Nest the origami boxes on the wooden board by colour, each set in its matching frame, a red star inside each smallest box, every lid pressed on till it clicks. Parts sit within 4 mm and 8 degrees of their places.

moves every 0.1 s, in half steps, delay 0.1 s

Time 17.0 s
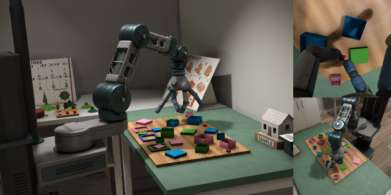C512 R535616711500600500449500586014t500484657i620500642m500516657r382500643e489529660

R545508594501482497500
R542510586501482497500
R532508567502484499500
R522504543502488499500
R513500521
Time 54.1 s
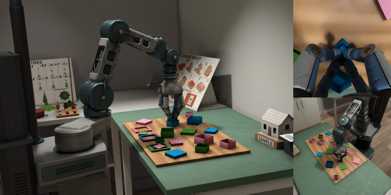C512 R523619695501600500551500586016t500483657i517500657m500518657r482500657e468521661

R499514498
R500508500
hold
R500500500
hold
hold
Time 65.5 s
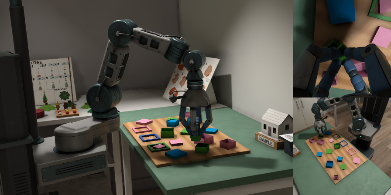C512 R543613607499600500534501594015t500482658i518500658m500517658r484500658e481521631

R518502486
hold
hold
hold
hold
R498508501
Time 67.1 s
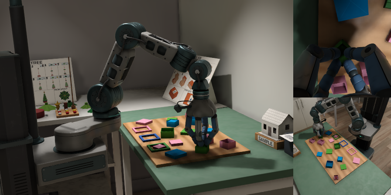C512 R545621605500600499537501593015t500482658i518500658m500517658r484500658e485523629

hold
Rt500503499i496500498m500496498r503500498
Rt500499499i500500499m500501499r499500499
Rt500497499i503500499m500504499r495500499
Rt500496500i503500500m500505500r495500500
Rt500497500m500504500r496500500
hold
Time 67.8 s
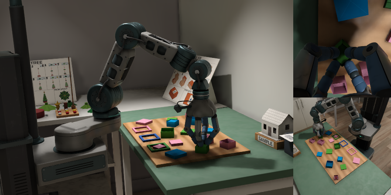C512 R545621605500600499537501593022t500479658i521500657m500520658r480500657e485523629

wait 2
R500492500
R496482502500504500500
R481478506500510500500
R460480514500518500500
R435486525500526500500
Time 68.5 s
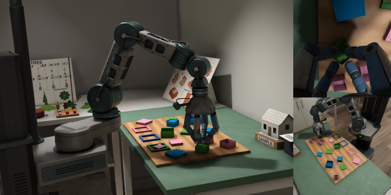C512 R542618606500600499542501591024t500479657i521500658m500522658r479500657e480521631

R412494532500530500500
R400502535500532500500
R396504537500532500500
R401506537501532502500
R408506534501530502500
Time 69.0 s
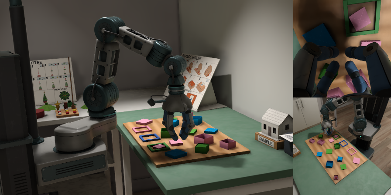C512 R519617615501600499565500576024t500479657i521500658m500522658r479500657e458516641

R430504525501526502500
R455502517501522502500
R479502507
hold
R500500500
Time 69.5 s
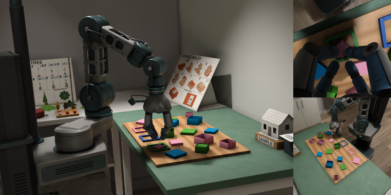C512 R505618620500600500578500563024t500479657i521500658m500522658r479500657e449515645

hold
hold
R500514500
R500528500
R502534499
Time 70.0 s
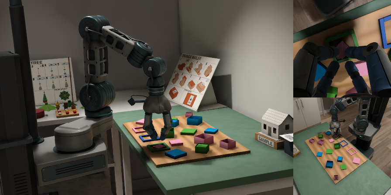C512 R505620620500600500577500563024t500479657i521500658m500522658r479500657e451515645

R502530499500502500500
R500520500
R500512500
hold
hold
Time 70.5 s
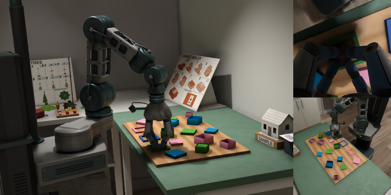C512 R506626620500600500578500563024t500479657i521500658m500522658r479500657e454516643

hold
Rt500505500i495500500m500495500r505500500
R500502500
Rt500505500i494500500m500495500r505500500
Rt500501500i493500499m500494499r505500500
Rt500500499i492500499m500493499r501500500
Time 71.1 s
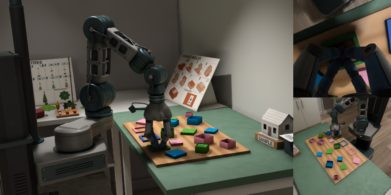C512 R506626620500600500578500563018t500482658i519500659m500519658r482500658e454516643

Ri491500498m500493499r500500499
Ri491500498m500499499
Ri490500498
Rt500499501i490500498
Ri490500497
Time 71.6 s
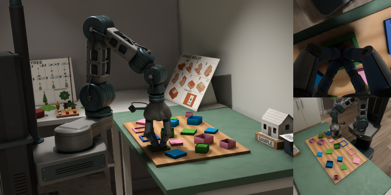C512 R505625620499600501578500563017t500481658i515500660m500517658r479500658e454516643

Rt500501500i492500496m500495498r505500498
Rt500503498i490500495m500493497r507500497
Rr507500497
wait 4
R501492497
R503476497
R501456497
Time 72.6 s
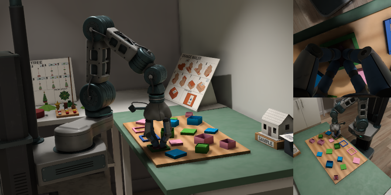C512 R505625620499600501578500563013t500484656i514500659m500516658r480500658e454516643

R501446497
R499452498m500498499
R503464501
R505482513500496500500t500502502i496500500m500498502r501500502
R510494530500492500500
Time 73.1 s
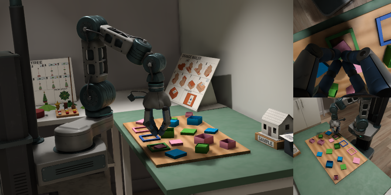C512 R506613620500600500578500563009t500484656i510500658m500512656r486500656e447515646

R519500557500488500500t500503501m500497501r502500502
R529500581500486500500t500505500m500494500r504500501
R535500596500484500500t500506500m500493499r505500500
R535500600500484500500t500506499r506500499
R536500602500484500500i495500498r505500499
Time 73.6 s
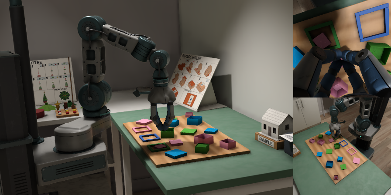C512 R512613638500600499570501572005t500488659i510500660m500512660r488500659e449516648

R536502602502484499500t500506497i490500495m500489495r508500496
R536502602502484499500i491500495
R537500599502486499500r508500496e536514529
R538500601502486499500m500490495e538518534
R536500602502484499500
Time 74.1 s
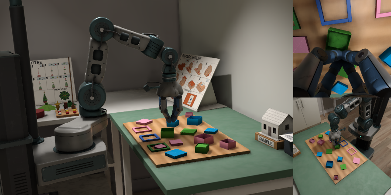C512 R522613665499600499560501580003t500489659i510500659m500511660r489500659e459519655

R535500600502484499500t500505497m500491495r507500496
R537500599502484499500i492500496
R538500601502484499500
R538500601502486499500
R537502599502486499500i493500496
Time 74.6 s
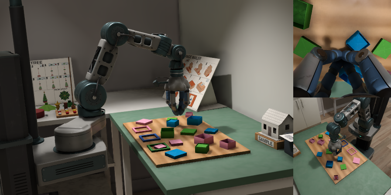C512 R531613692499600499547501588004t500488658i510500659m500511660r489500658e471525665

R537502599501484497500t500504498
R537506599501484497500m500492496
R535508600502484499500
R536512598502486499500i493500496
R535512589502486499500r506500497
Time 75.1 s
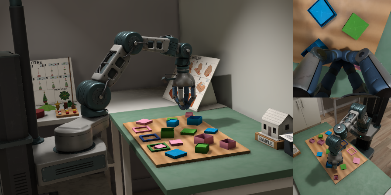C512 R540614718499600499535501594004t500488658i510500659m500511660r489500658e484539679

R527510569502488499500i494500496
R518506542502490499500m500493495
R508502520
hold
R502500499m500493496
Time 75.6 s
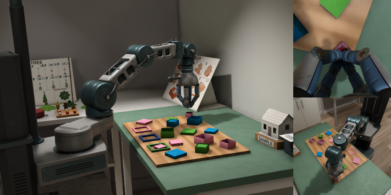C512 R545616731500600499527501596004t500488658i510500658m500511659r489500658e491549684

Rt500503498
hold
hold
R496496486500504500500i495500497m500493497r505500497
R490494470500508500500t500500499i500500498m500498498r501500498
